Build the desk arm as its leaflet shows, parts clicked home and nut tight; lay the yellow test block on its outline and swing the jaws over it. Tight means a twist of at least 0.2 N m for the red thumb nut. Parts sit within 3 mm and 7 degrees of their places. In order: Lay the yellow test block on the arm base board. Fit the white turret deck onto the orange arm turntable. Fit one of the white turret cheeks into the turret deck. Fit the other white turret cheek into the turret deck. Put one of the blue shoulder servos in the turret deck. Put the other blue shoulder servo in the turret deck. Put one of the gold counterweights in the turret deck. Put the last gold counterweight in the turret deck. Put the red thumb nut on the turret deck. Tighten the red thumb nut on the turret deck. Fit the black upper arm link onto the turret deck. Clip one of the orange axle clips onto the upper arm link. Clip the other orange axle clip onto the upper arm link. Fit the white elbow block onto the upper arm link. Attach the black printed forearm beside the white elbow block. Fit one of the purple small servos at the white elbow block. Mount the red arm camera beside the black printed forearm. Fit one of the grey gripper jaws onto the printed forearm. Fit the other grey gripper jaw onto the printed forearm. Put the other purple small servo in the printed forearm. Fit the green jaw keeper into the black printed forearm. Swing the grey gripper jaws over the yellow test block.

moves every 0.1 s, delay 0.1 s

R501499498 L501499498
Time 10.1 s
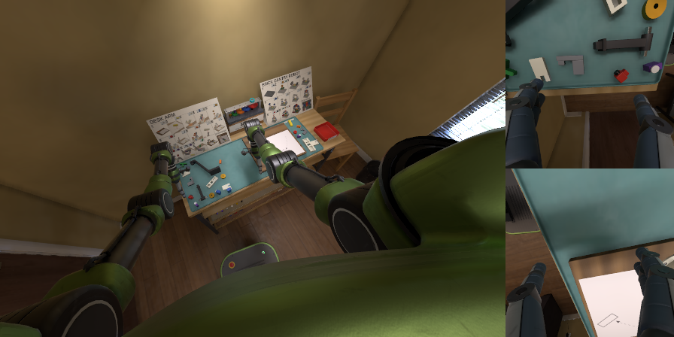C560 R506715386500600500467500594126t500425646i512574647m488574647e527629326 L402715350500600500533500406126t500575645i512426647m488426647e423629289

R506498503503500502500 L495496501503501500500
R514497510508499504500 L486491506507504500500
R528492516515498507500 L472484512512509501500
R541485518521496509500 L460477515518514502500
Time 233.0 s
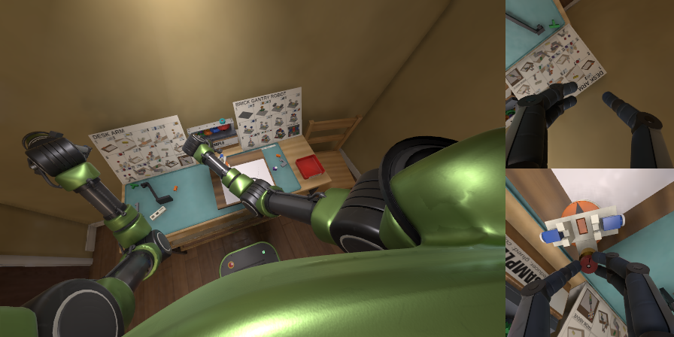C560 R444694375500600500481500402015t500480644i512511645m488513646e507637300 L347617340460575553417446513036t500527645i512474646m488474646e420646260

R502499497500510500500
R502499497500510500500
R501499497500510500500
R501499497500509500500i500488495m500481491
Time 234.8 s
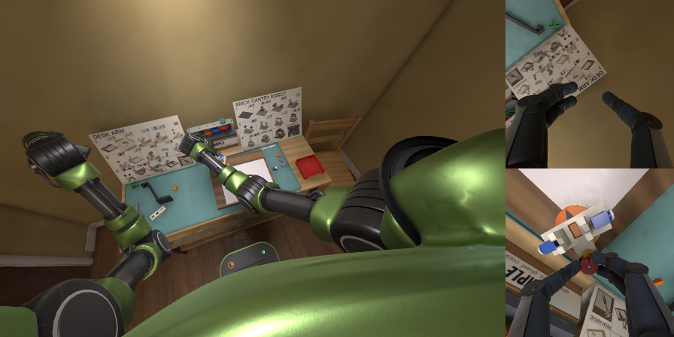C560 R444694375500600500460500408018t500479644i512511645m488516647e503634303 L346617340460575553417446513036t500527645i512474646m488474646e420646260

Rt500497500i500502500m500502500
Ri500501499
Rt500499500i500501499
Rt500503500i500500499
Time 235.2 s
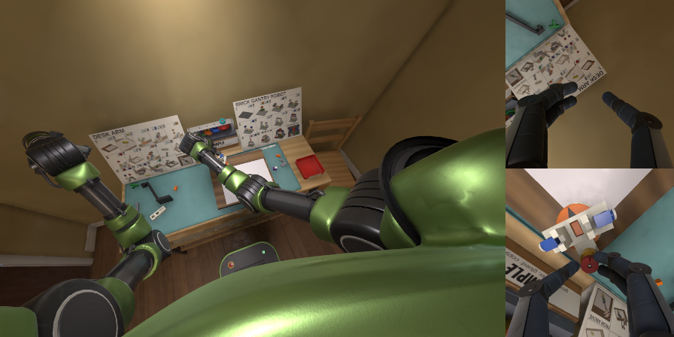C560 R444694376500600500461500408023t500476644i512515645m488518647e503634303 L347617340460575553417446513036t500527645i512474646m488474646e420646260

Rt500504500
hold
R501499499500497500500i500498499
R501499500500480500500
R501499500500460500500
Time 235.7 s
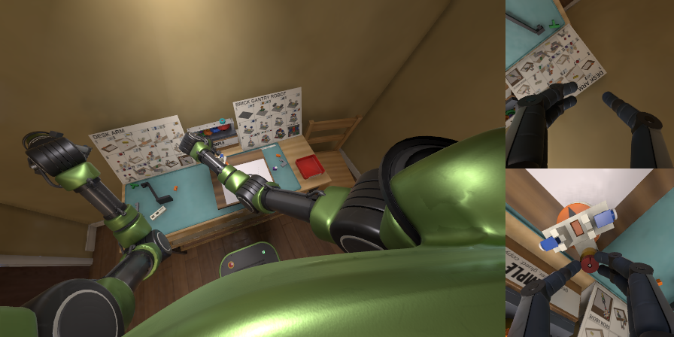C560 R444694376500600500466500406021t500479644i512515645m488518647e504634303 L347617340460575553417446513036t500527645i512474646m488474646e420646260

R501499500500444501500t500502499
R501500500501439501500t500497501i500503501m500496500
R501500501501453501500i500504502m500495500
R501499501502472501500m500495500
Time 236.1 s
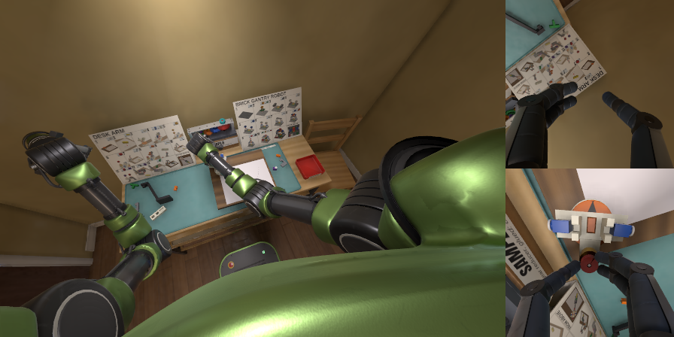C560 R444694376500600499517499401022t500478644i512516645m488517647e509639300 L347617340460575553417446513036t500527645i512474646m488474646e420646260

R501499501m500499500
Rt500509498i500493498m500493497
Rt500519493i500486494m500485493
Rt500524489i500481492m500479490
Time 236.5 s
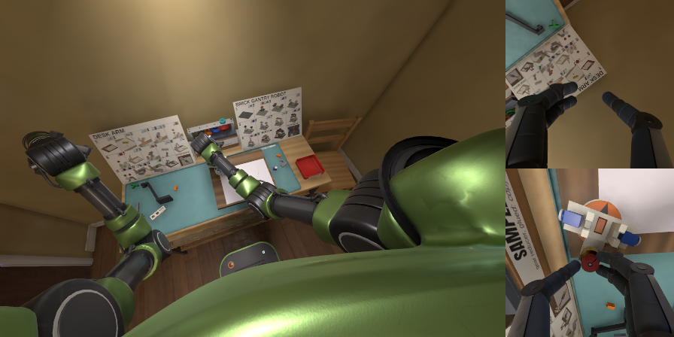C560 R443694376500600501533501406018t500480644i512516646m488514647e512641299 L347617340460575553417446513036t500527645i512474646m488474646e420646260

Rt500518492i500485494m500483493
Rt500513495i500488496m500486495
R502498499500501500500t500517493i500485494m500483493
R502499499500507500500t500519492i500483494m500481492
R502499499500515500500t500521491i500482493m500480491
